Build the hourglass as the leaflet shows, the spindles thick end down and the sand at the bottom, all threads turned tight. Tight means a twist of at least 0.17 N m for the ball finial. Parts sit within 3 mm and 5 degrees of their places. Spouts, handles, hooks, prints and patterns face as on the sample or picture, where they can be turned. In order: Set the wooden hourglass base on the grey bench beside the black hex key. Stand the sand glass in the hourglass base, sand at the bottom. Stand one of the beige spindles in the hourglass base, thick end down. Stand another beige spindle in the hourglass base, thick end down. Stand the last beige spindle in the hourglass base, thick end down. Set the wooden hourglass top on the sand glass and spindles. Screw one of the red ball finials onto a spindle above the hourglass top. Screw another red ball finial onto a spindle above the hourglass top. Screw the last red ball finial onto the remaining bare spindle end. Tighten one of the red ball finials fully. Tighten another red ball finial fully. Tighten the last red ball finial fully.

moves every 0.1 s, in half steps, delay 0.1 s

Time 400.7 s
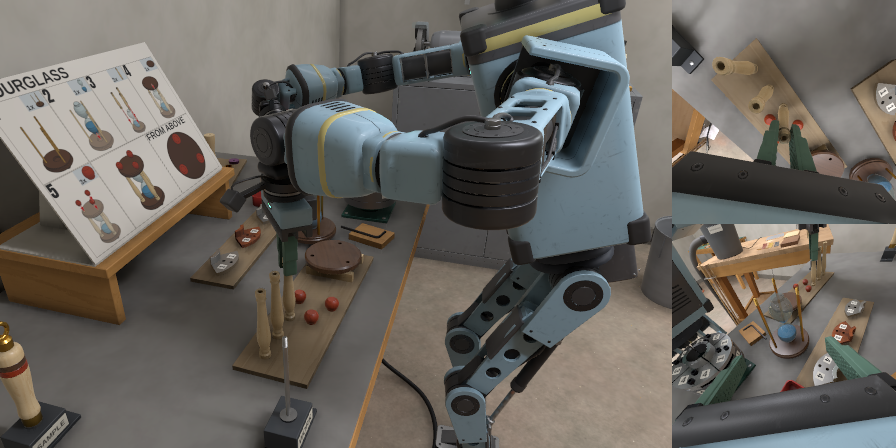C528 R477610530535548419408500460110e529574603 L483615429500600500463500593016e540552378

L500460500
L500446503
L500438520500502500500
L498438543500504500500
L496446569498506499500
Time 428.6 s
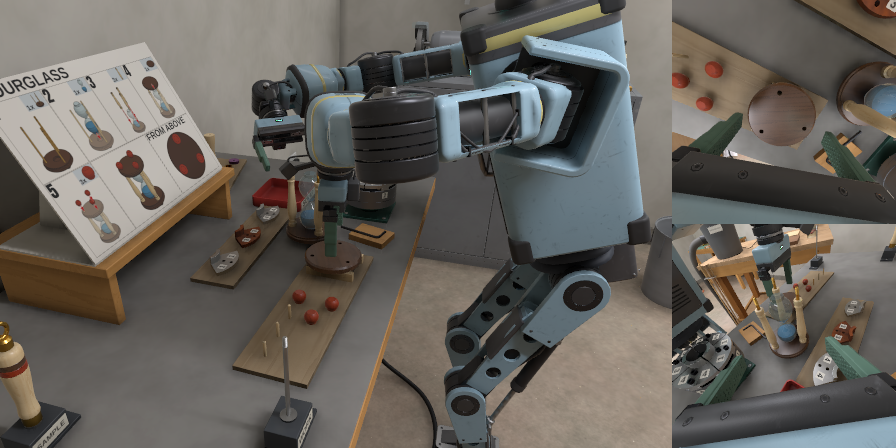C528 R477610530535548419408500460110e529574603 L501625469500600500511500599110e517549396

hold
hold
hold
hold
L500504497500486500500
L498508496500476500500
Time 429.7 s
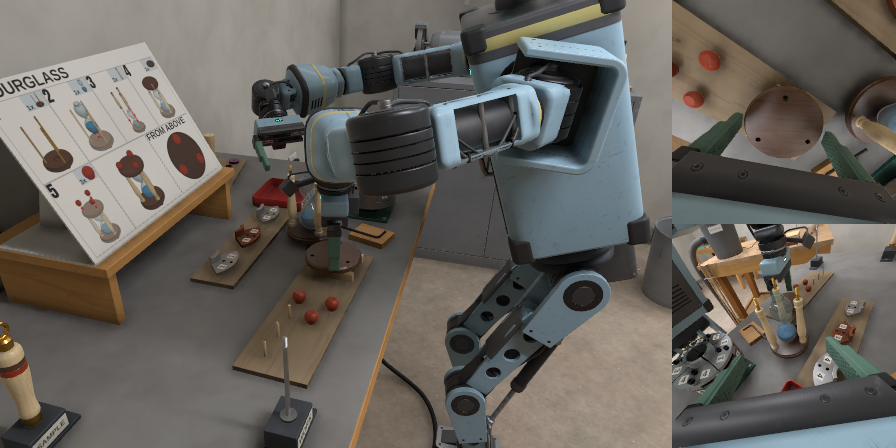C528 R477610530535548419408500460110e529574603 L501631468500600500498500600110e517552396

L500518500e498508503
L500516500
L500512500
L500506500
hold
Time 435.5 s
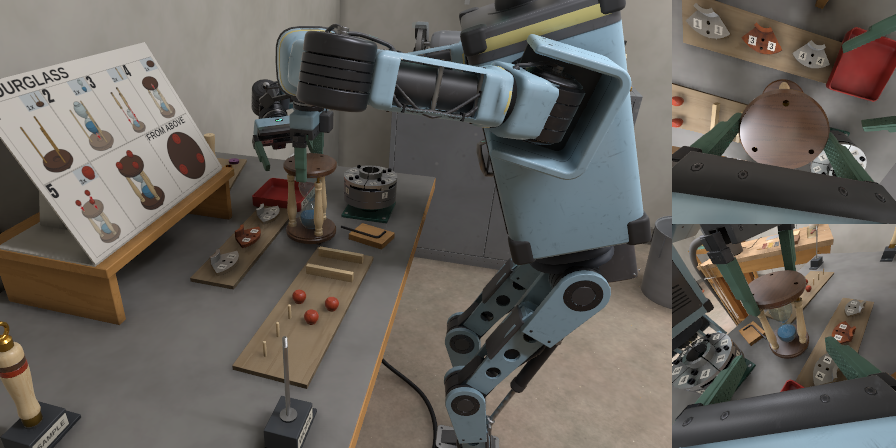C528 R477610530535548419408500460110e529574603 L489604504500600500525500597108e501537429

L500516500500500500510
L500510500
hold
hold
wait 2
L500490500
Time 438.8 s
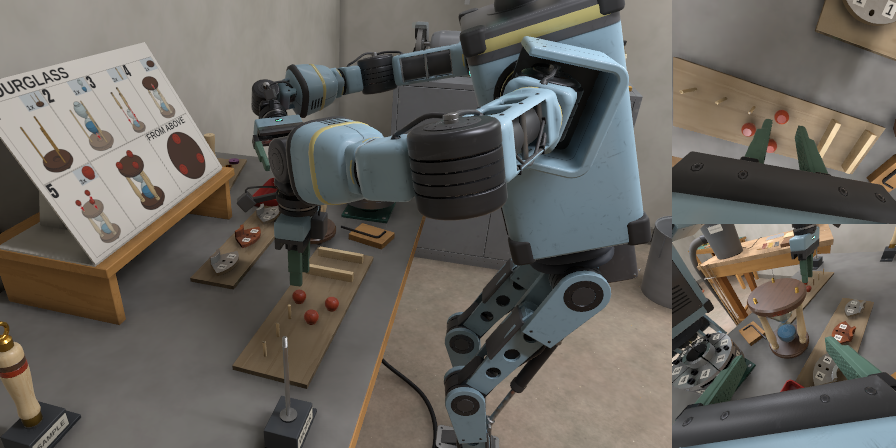C528 R477610530535548419408500460110e529574603 L486627441500600500522500597033e532552382

L498516496
L498524496
L498526496
L500532497
L500534500
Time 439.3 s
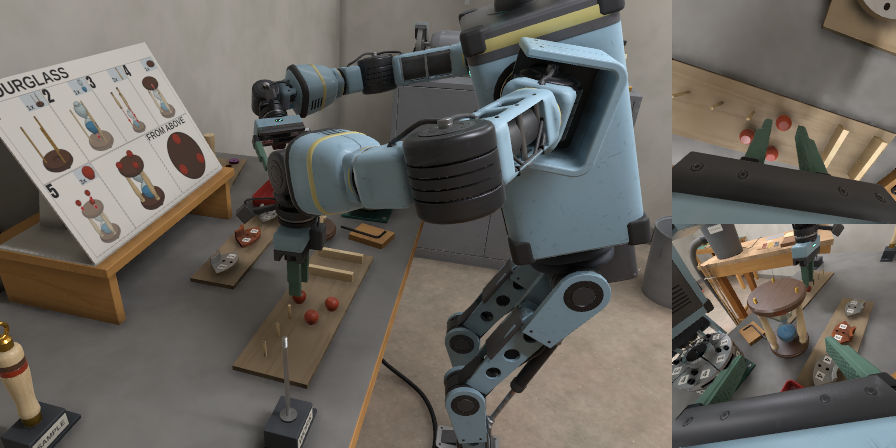C528 R477610530535548419408500460110e529574603 L486632440500600500522500598033e532553383

L500528500
L500520500
hold
hold
hold
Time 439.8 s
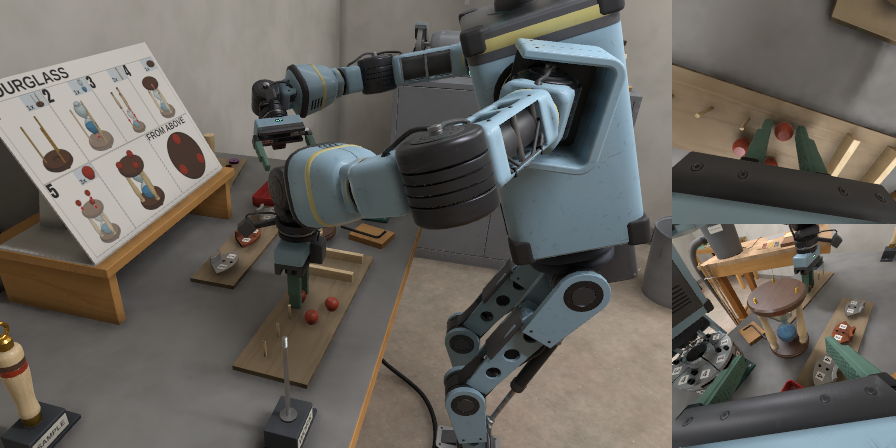C528 R477610530535548419408500460110e529574603 L486638440500600500522500598033e530555384

L500500500500500500482
hold
hold
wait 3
L500480500500498500500
L500462503500488500500
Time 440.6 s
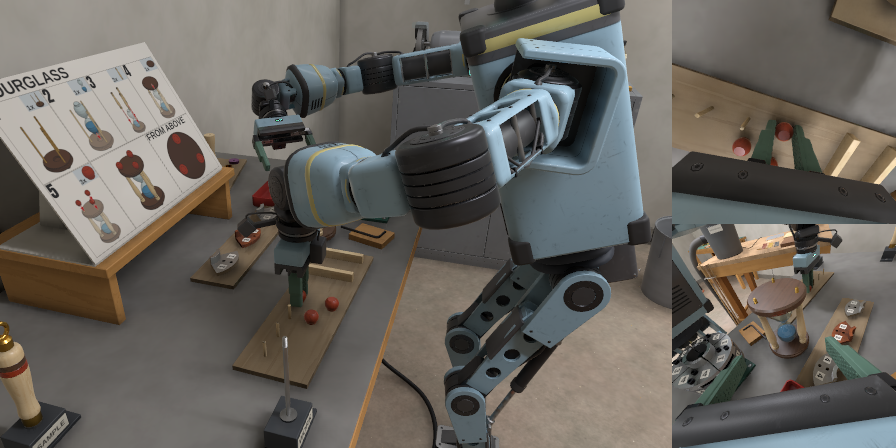C528 R477610530535548419408500460110e529574603 L486638440500600500522500597024e530555384

L500454510500458500500
L497454518500430500500e494484505
L496456529501416498500e482482514
L494460538501412498500e477484518
L496466542500408500500e475488521
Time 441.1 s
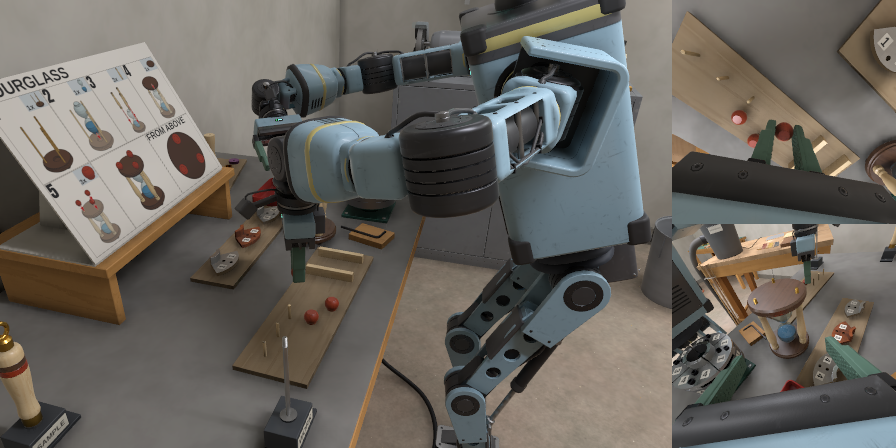C528 R477610530535548419408500460110e529574603 L485626444500600500476500597024e530551384

L497468545500410500500e473486523
L496472546501410498500e471486526
L494472548502410501500e471490526
L494470548502408501500e471486529
L496472546501408498500e471482533
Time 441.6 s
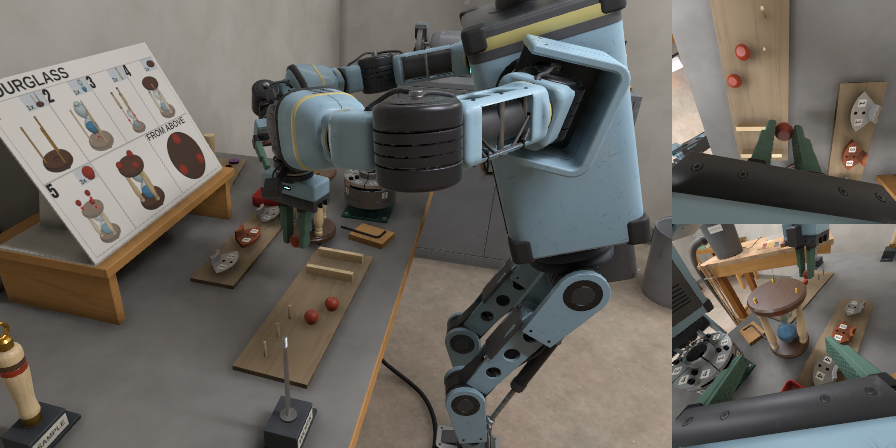C528 R477610530535548419408500460110e529574603 L484617456500600500411500545024e522548391

L494468548503410500500
L496474546500410500500
L496476546500408500500
L494472548502408501500e475482534
L496472546501410498500e477478535
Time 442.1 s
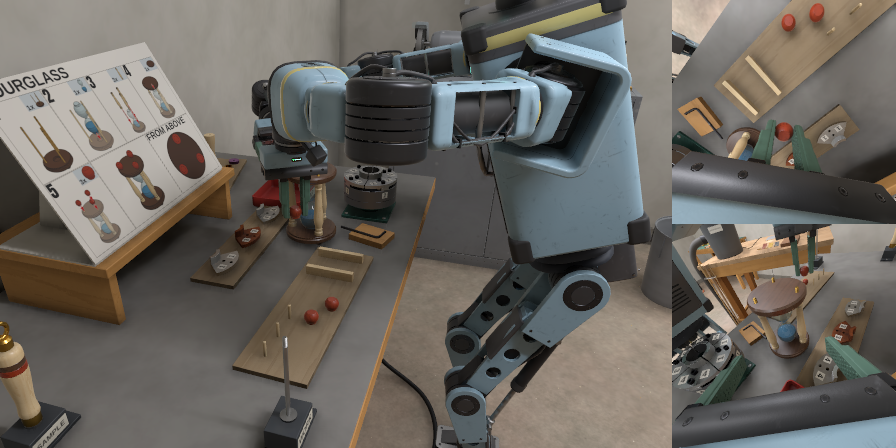C528 R477610530535548419408500460110e529574603 L483610469500600500408500462024e514544400

L496472546501410498500e477480538
L494468548500408500500e479472542
R501504498 L496474546500408500500
R504508488 L494472548502410501500
R510518473 L496474546501410498500
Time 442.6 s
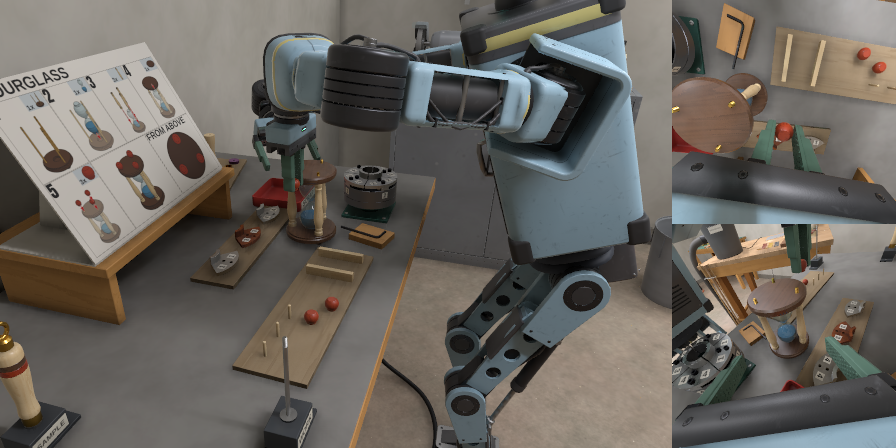C528 R477610530535548419408500460110e529574603 L481602482500600500469500405024e508537411

R518530451 L496470546501408498500
R523540438501502498500 L496470546500408500500e488472543
R525538439 L496472546500410500500e490466547
R521530448 L494474548500410500500
R519528454 L494478548500410500500
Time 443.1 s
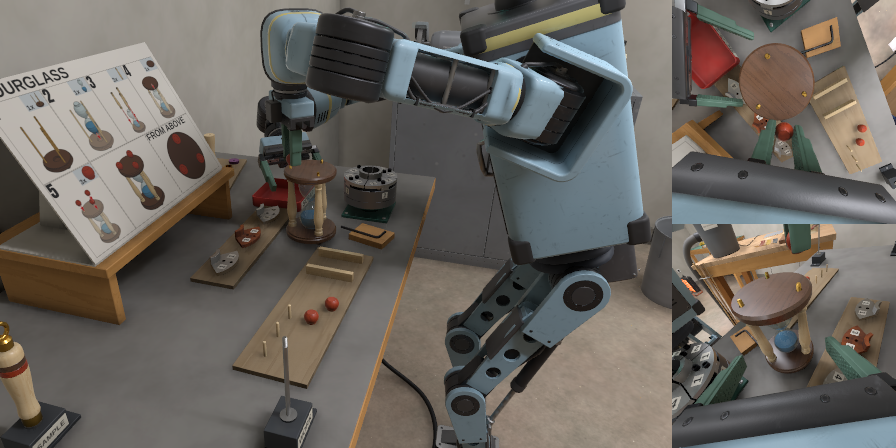C528 R482618517535548419408500461110e529579599 L480594495500600500552500415024e504531423

R516524457 L494482548502414501500
R516524465 L496498539503428500500
R513518472 L497508530503442500500
R506508485 L498518516500460500500
R501502496502500501471 L499522504500476500500
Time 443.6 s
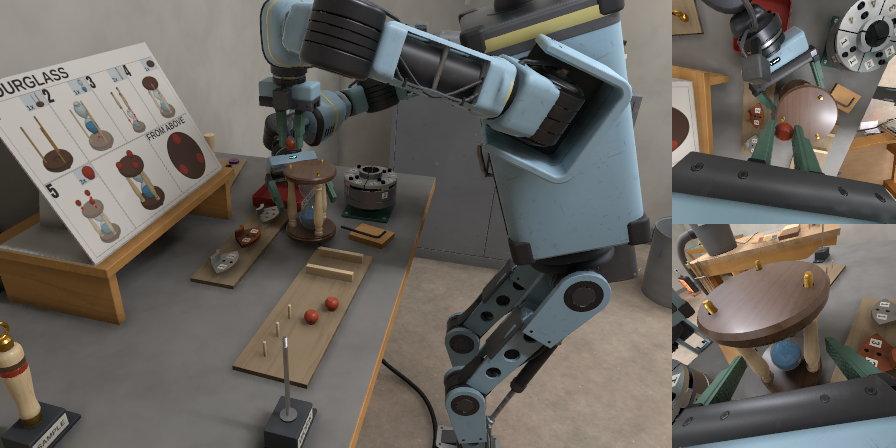C528 R487625506535548419408500461110e529584595 L479591507500600500596500471024e502527434

L500522500500488500500
R500500500 L500518500
L500510500
hold
L500500500
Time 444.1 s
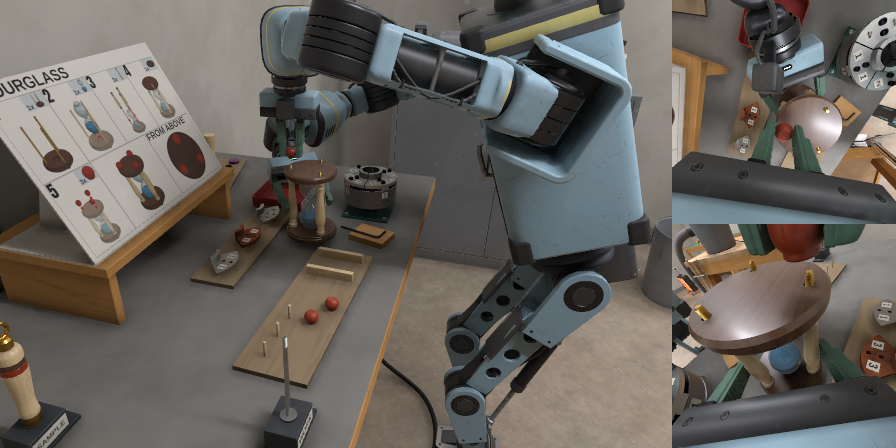C528 R487625505534548420408500461088e529584595 L479596507500600500599500483024e501528435

hold
hold
hold
hold
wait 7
L500500493
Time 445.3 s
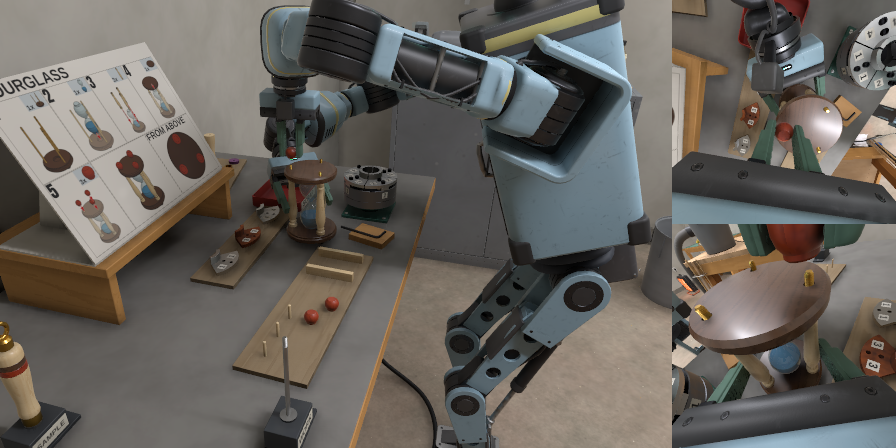C528 R487625505534548419408500461088e529584595 L479596507500600500599500483024e501528435

L499502487
L498504486
L498504489
L500504493
L501504496
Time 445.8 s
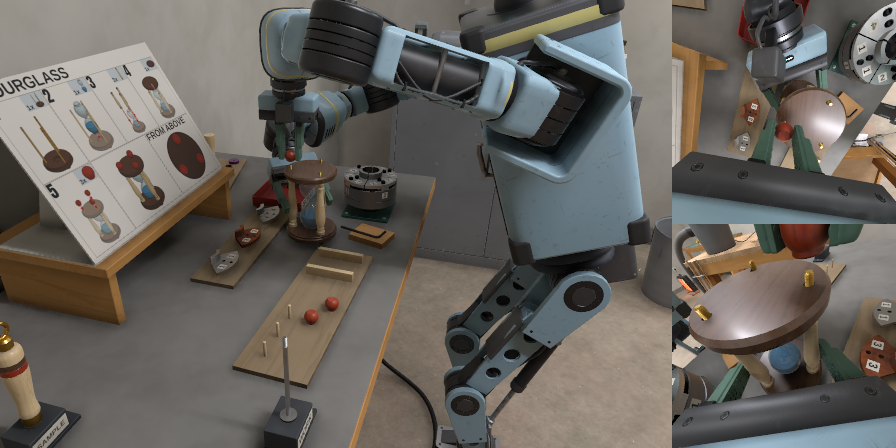C528 R487625505534548419408500461088e529584595 L479597504500600500599500483024e502529433

L500508497e501498498
L501510498e501498498
L500510500e500500500
L500512500
hold
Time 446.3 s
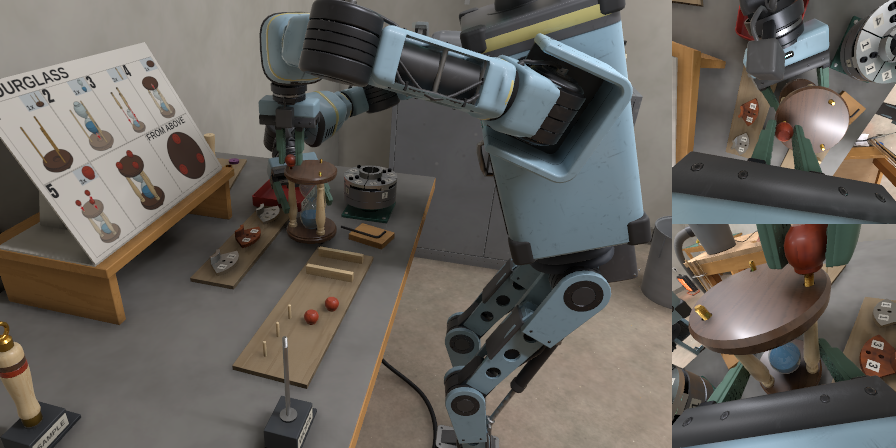C528 R487625505534548419408500461088e529584595 L479599504500600500599500483024e502529432

hold
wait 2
L500506500500534500500
L500506500500570500500
L500504500498592499500
L500502500497604500500
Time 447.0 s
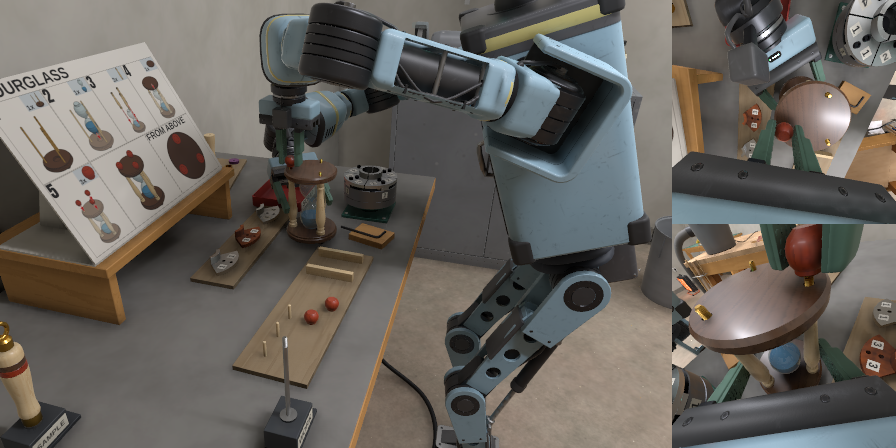C528 R487625505534548419408500461088e529584595 L479599504500600501591501459024e502530432

L501502498500608500500
L501502498500610500500e498512496
L501502498499610502500
L500500500499610502500
L500500500498608499500
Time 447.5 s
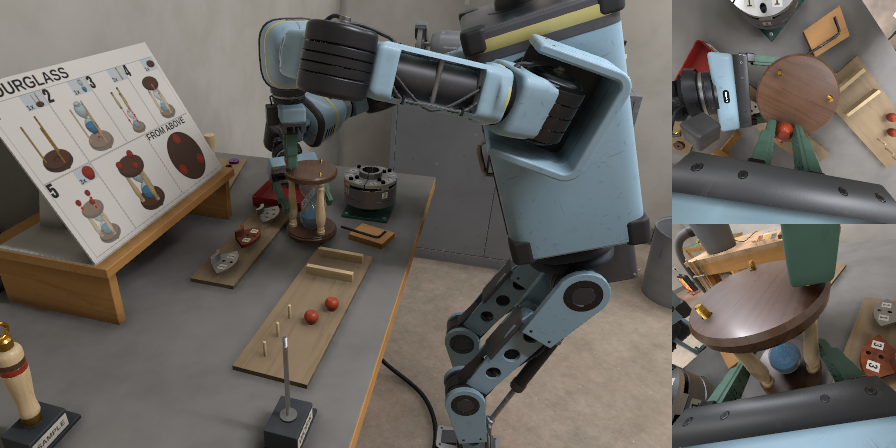C528 R487625505534548419408500461088e529584595 L479600504500600500513500401024e501535431

R500500500500500500500 L501500498497608500500e498508499
L501500498499608502500
L501500498500610500500
L500500497500610500500e498508499
L498500499500610500500
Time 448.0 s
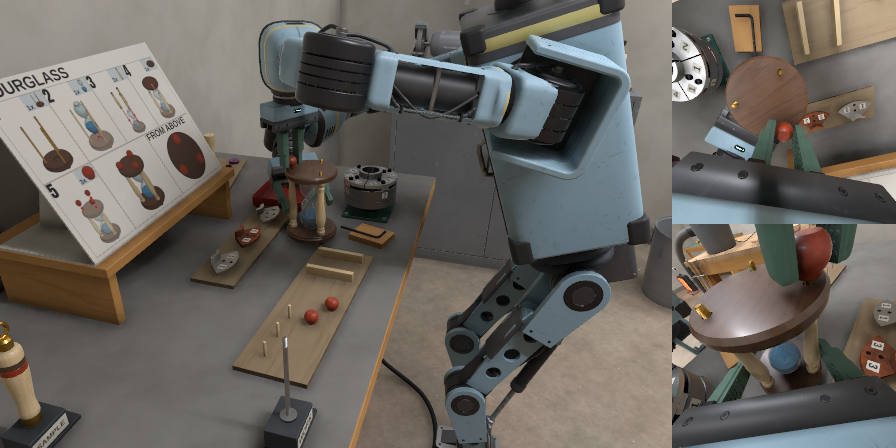C528 R487625505534548419408500461088e529584595 L479600504500600500421500439024e500538430

L500500500499608502500
L500500500499608502500
L498500499499610502500e499506502
L498500499500610500500
L500500500500608500500
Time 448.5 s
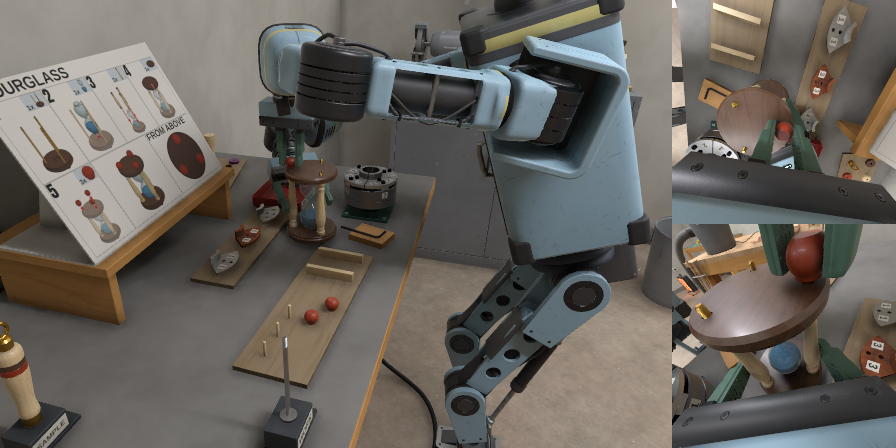C528 R487625505534548419408500461088e529584595 L479600504500600500407500537024e500540430

L500500500499608502500
L500500500499610502500e500502500
L500500500500610500500
L501500498500608500500
L501500498499608502500
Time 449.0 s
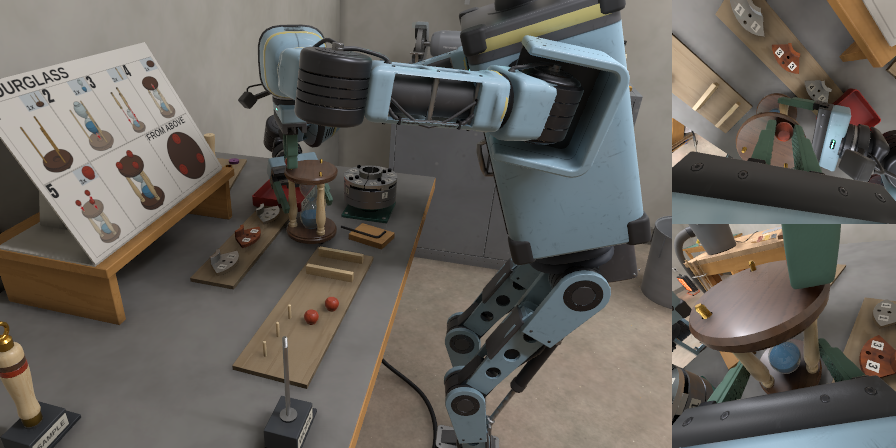C528 R487625505534548419408500461088e530584595 L479600504500600500485500599024e499543430

L500500500499610502500
L498500499500608500500e500502500
L498500499500598500500
L501500498499582502500
L500500500499548502500
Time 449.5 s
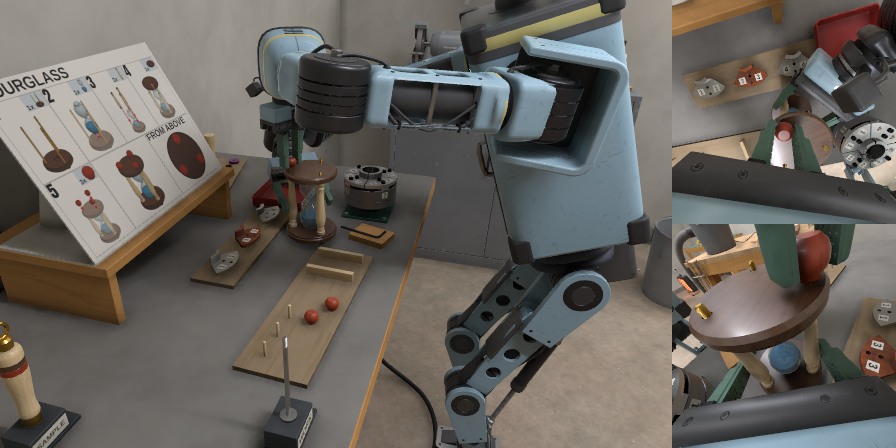C528 R487625505534548419408500461088e530583594 L479600504500600501575499566024e499544430

hold
hold
hold
hold
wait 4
L501500498500486500511
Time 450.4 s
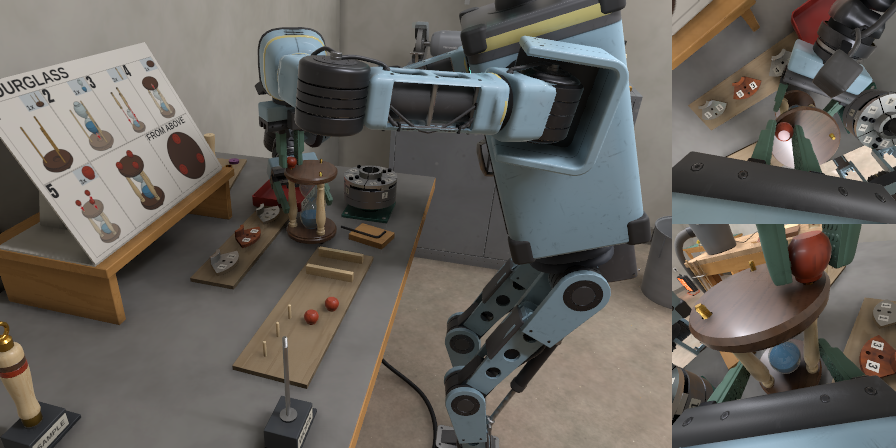C528 R487625505534548419408500461088e530584594 L479600504500600500587500549024e499545430

L501500498500466500500
L500500500500436500500
L500500500500408500500e500490503
L500500500500394500500
L500500500501390498500
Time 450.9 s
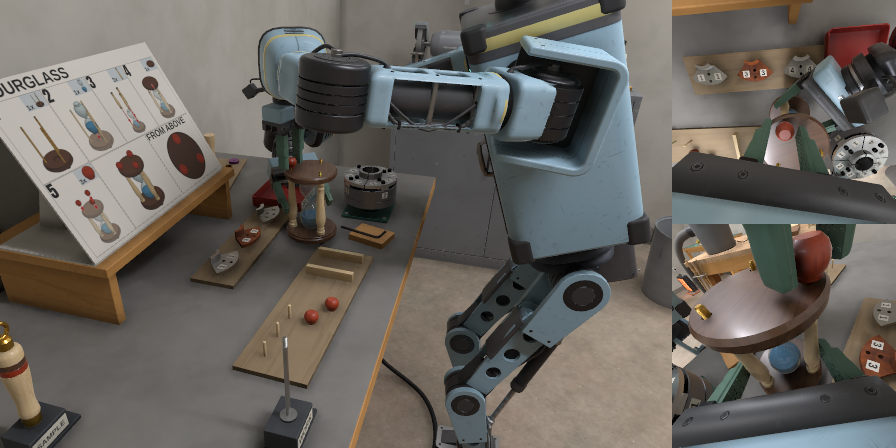C528 R487625505534548419408500461088e530584594 L479600504500600500547500588035e499544430

L500500500501390498500
L500500500500390500500e500488503
L500500500500390500500
L502498501501392498500
L500498500501392498500
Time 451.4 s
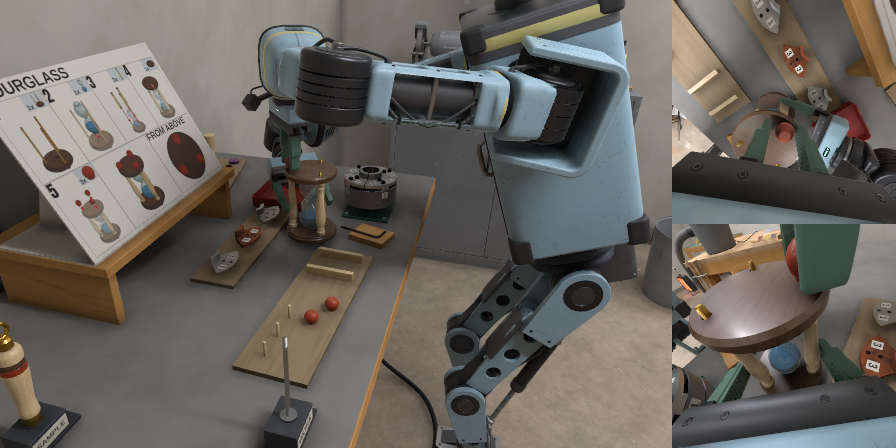C528 R487625505534548419408500461088e530584595 L479600504500600500447500585035e499542430

L500500500500392500500e502488501
L500500500500392500500
L500500500500390500500
L500500500500390500500e502490501
L502500501502390501500
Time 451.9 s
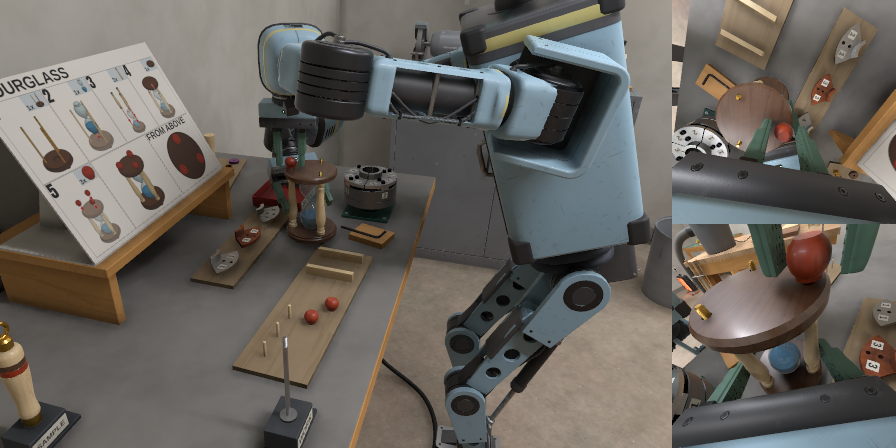C528 R487625505534548419408500461088e530584595 L479600504500600500400500498035e500540430

L502500501502392501500
L500500500501392498500e502488501
L500500500501392498500
L500500500500390500500
L500500500500390500500
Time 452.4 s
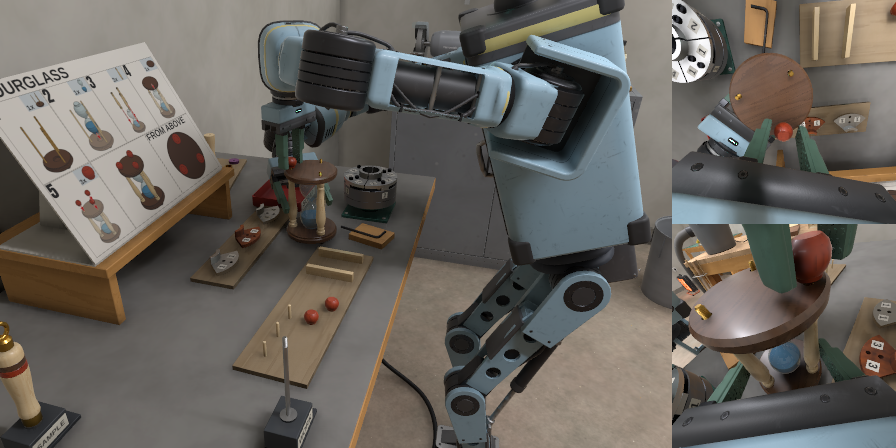C528 R487625505534548419408500461088e529584595 L479600504500600500451500413035e500537431

L500500500501392498500e503484502
L500500500501392498500
L500498500500392500500
L500500500500390500500
L500500500500390500500
